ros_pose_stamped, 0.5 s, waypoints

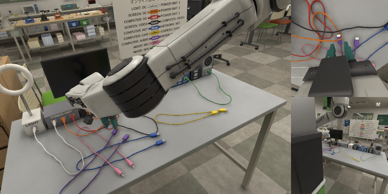R 663 331 860, 15 -15 -98, -71 -70 0, 31. Base. Camera 38 461 1371, 76 -37 -53, -48 -88 -7
pose: {position: {x: 0.6627, y: 0.3307, z: 0.8599}, orientation: {x: 0.917, y: -0.384, z: 0.099, w: 0.040}}
gripper: {position: 0.0309}
base: {forward: 0.0000, left: 0.0000, turn_left: 0.000}

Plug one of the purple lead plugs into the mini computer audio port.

pose: {position: {x: 0.6652, y: 0.3265, z: 0.8156}, orientation: {x: 0.923, y: -0.370, z: 0.096, w: 0.042}}
gripper: {position: 0.0239}
base: {forward: 0.0000, left: -0.0002, turn_left: 0.000}
